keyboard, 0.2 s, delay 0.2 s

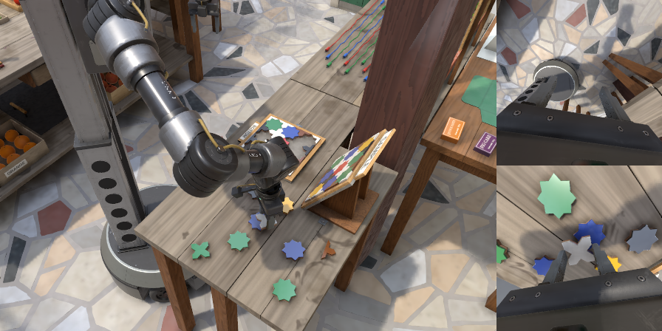R 52 1019 700, 0 100 0, -33 0 94, 47. L -168 895 1510, 0 100 0, 99 0 -11, 80. Base. Camera 1879, 0 75 66, 100 0 0

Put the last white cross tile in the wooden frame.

R> d13 r3 w43 e1 x11
